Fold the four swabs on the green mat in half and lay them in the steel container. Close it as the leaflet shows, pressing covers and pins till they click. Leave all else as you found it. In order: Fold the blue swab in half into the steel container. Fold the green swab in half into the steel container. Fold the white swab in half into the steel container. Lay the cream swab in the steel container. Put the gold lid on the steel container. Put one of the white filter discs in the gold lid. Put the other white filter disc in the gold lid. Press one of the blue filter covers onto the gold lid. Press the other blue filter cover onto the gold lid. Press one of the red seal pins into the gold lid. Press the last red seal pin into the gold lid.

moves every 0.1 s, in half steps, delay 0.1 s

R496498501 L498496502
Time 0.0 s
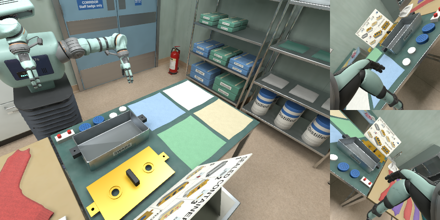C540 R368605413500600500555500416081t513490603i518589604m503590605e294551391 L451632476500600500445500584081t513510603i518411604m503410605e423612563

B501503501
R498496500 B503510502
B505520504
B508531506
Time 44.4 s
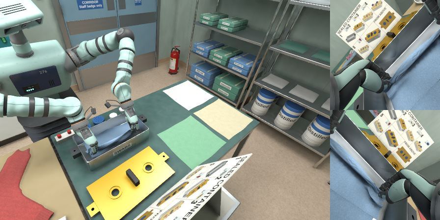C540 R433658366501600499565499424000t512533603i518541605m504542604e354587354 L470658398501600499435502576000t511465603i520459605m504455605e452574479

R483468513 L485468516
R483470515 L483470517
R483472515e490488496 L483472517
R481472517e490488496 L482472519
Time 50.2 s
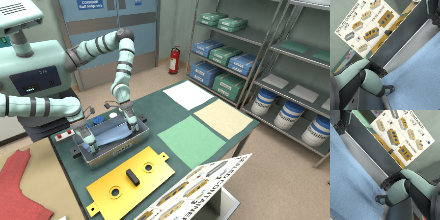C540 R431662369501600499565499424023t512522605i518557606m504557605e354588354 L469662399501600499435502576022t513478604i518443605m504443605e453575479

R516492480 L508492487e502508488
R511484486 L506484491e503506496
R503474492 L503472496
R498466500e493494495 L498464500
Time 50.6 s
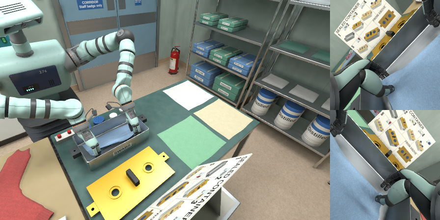C540 R434660365501600499565499424023t512522605i518557606m504557605e354589354 L471660396501600499435501576022t513478604i518443605m504443605e453575477

R496460501e494490497 L496462501
R496462501 L495462503
R495462503 L495462503
R493462503 L495462503
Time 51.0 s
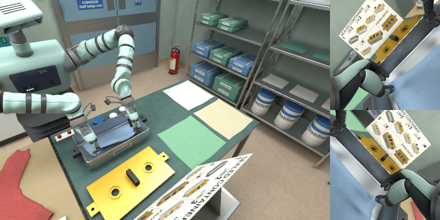C540 R434652365501600499565499424023t512522605i518557606m504557605e353585354 L471652397501600499435502576022t513478604i518443605m504443605e452572480

R493462503 L493462503
R493462503 L493462503
R495462503 L495462505
R495464503 L495462505
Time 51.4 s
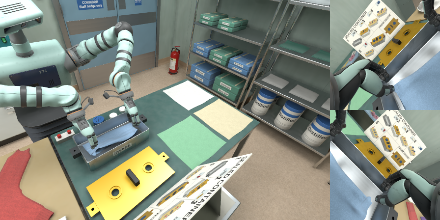C540 R433644366501600499565499424023t512522605i518557606m504557605e351580354 L470644397501600499435502576022t513478604i518443605m504443605e450569483

R495466503 L495466503
R495472503 L496472501
R496480501 L496480501
R496484501 L496484501
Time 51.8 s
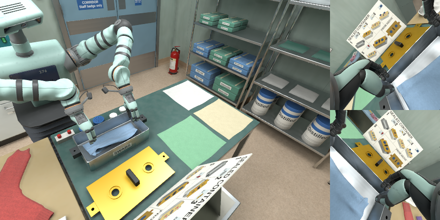C540 R433638366501600499565499424023t512522605i518557606m504557605e350576355 L470638398501600499435502576022t513478604i518443605m504443605e449567486

hold
hold
hold
R496502501t500496500i500504500m500504500 L498502500t500506500i500494500m500494500
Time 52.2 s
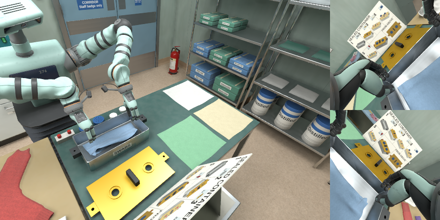C540 R433637366501600499565499424023t512522605i518557606m504557605e350575355 L470637398501600499435502576022t513478604i518443605m504443605e449567486

R496508501498500498500t500491500i500509500m500509500 L496508499t500509500i500491500m500491500
R495516503 L496514499498500498500
R495522505498500498500 L498520498496500497500
R497528506496500497500 L498528498496500497500e508516487
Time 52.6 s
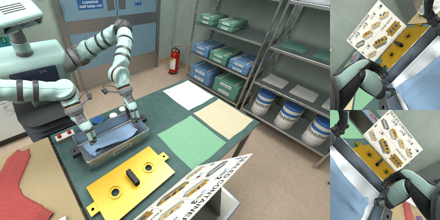C540 R433640367502600498565497424038t512514605i518565606m504565605e350576355 L470640398502600498435503576038t513486604i518435605m504435605e449567486

R497532508496500497500 L498534498496500497500
R495534507496500497500 L498534498496500497500
R495536507496500497500 L496534497496500497500
R495536507 L496534497496500497500
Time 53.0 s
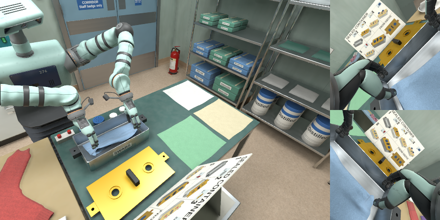C540 R432648368504600495565494424041t512513605i518566606m504566605e352580355 L470648397503600495435506576040t512487604i518434605m504434605e451570483

R495534505498500498500 L498534498
R495536503 L498534500498500498500
R496534501 L498532500
R496530501 L498526502
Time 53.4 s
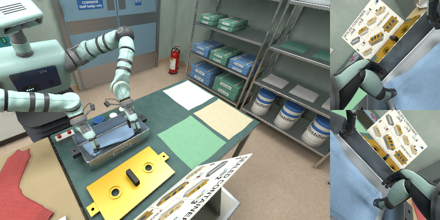C540 R432657369505600494565492424041t512513605i518566606m504566605e354584356 L470657396505600494435508575040t512487604i518434605m504434605e452574480

R498524502 L496522501
R498516502 L496514501
R496510501 L498508502
R496504499 L498502500
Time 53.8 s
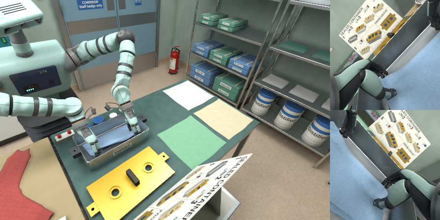C540 R432662369505600494565493424041t512513605i518566606m504566605e355588356 L470662396505600494435508575040t512487604i518434605m504434605e453576478

hold
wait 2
Rt500506500i500494500m500495500 Lt500495500i500505500m500505500
hold
Ri500494500m500495500 Lt500495500i500505500
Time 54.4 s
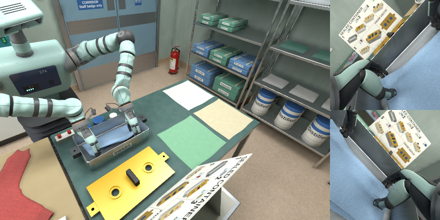C540 R432663369505600494565493424040t513513605i518565606m504565605e355588356 L470662396505600494435508575039t513486604i518435605m504435605e453577478

Rt500505500i500493500m500495500 Lt500496500i500505500m500504500
Rt500505500i500493500m500495500 Lt500496500i500505500m500504500
Rt500505500i500493500m500495500 Li500505500m500504500
Rt500506500i500493500m500494500 Lt500496500i500505500m500504500
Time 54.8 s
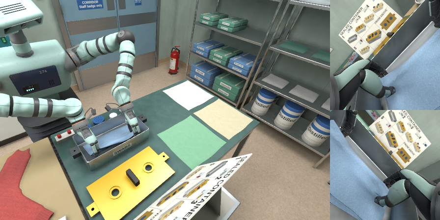C540 R432663369505600494565493424026t513520605i518557606m504559606e355588356 L470662396505600494435508575027t513481604i518442605m504440605e453577478

Rt500506500i500493500m500494500 Lt500496500i500505500m500504500
Rt500506500i500493500m500494500 Lt500496500i500505500m500504500
Rt500506499i500492499m500494499 Lt500496500i500505500m500504500
Rt500506500i500492499m500494500 Lt500496500i500505500m500504500
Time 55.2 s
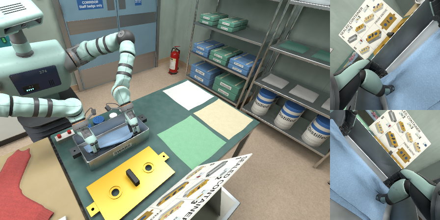C540 R432663369505600494565493424013t513526605i518549606m504552606e355588356 L470662396505600494435508575018t513477604i518447605m504445605e453577478

Rt500506500i500493499m500494500 Lt500496500i500505500m500504500
Ri500494499m500495500 Lt500496500i500506500m500505500
Rt500508499i500494498m500494499 Lt500495500i500506500m500505500
Rt500504499m500493499 Lt500495500i500506499m500505500
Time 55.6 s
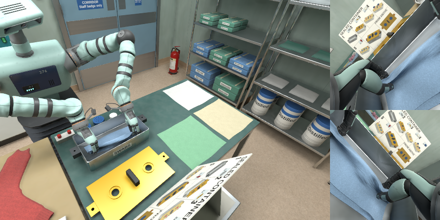C540 R432663369505600494565492424004t513529606i518543606m504547606e355588356 L470662396505600494435508575009t513473605i518453606m504450605e453577478

Ri499497499 Lt500495500i500507498m500505500
Rt500507498i499496499m500498499 Lt500494500i500507498m500505500
Rt500513497i499493498m500497498 Lt500493499m500506499
Rt501517495i498490496m500496497 Lt500497499m500506499
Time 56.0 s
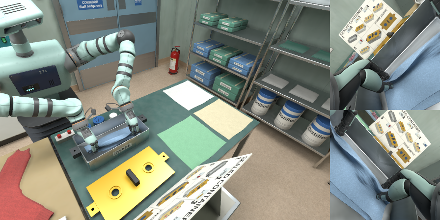C540 R432663369505600494565492424003t513528606i518542605m504544607e355588356 L470662396505600494435508575003t513471605i518456606m504455606e453577478

Rt501520494i498488495m500494497 Li499502499m500507499
Lt500491498i499505499m500502499
Lt501485496i499507497m500503497
Lt501481494i499510496m501503497
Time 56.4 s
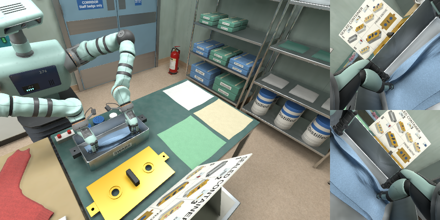C540 R432663369505600494565493424002t513529606i520541605m503545606e355588356 L470662396505600494435508575002t513473606i518458605m503458606e453577478

Lt501482494
hold
Lt501482494m500506497
hold
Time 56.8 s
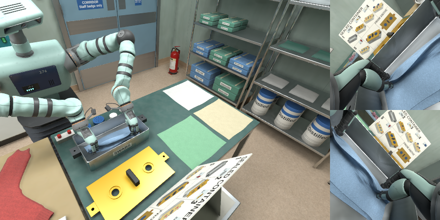C540 R432663369505600494565493424001t513529606i521541605m503545606e355588356 L470662396505600494435508575001t513470606i520458605m504456606e453577478

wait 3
R498494502 L496494501
R498490502 L495488503
R496484501 L495482503
R495476503 L493478505
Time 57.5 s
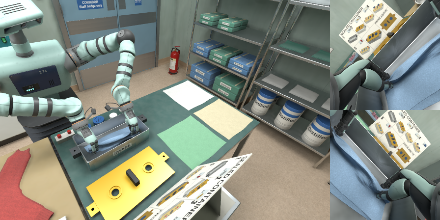C540 R432662369505600494565493424001t513529606i521541605m503545606e355588356 L470661397505600494435508575001t513470606i520458605m503456606e453576478

R493470505 L491474507
R493468505 L493470507
R493466505 L493468507
R493466505 L491466507e498492514
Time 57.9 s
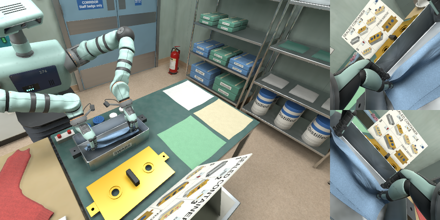C540 R431656370505600494565492424001t513529606i521541605m503545606e354584356 L469656398505600493435508575001t513470606i520458605m503456606e452574481

R493466505e492490497 L490466508e497494516
R493468507 L490468510e496492513
R491468507 L488470510e496492513
R491466507 L488468508e496490513
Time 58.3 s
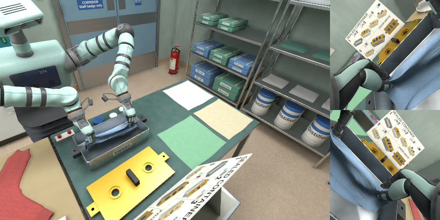C540 R430650371505600494565492424001t513529606i521541605m503545606e352580355 L468650400505600494435508575001t513470606i520458605m503456606e452571486

R490470508 L488468510e496492513
R491470507 L490468510e496492513
R493472507 L490472508e498496512
R493476505 L491476507
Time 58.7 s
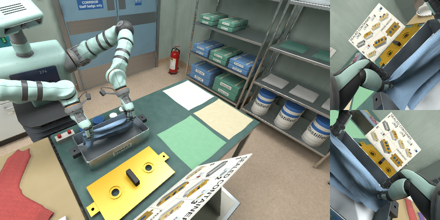C540 R429643373505600494565492424001t513529606i521541605m503545606e351576356 L466643402505600493435508575001t513470606i520458605m503456606e451569490

R493482503 L493482505
R495486503 L495486503
hold
hold
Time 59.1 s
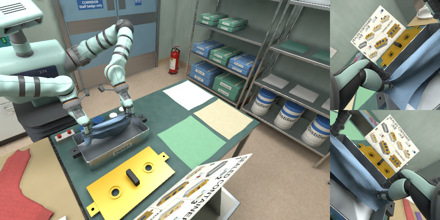C540 R428640374505600494565492424001t513529606i521541605m503545606e350573356 L465640403505600494435508575001t513470606i520458605m503456606e450569492

L496496501
hold
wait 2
R493494503 L495494503
R491490507 L490490508
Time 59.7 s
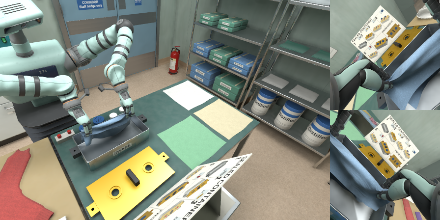C540 R428639374505600494565492424001t513529606i521541605m503545606e350573357 L465639403505600494435508575001t513470606i520458605m503456606e450569493

R488486510 L485484514
R485484516 L483482515
R480484519 L480482521
R478486521 L477482524
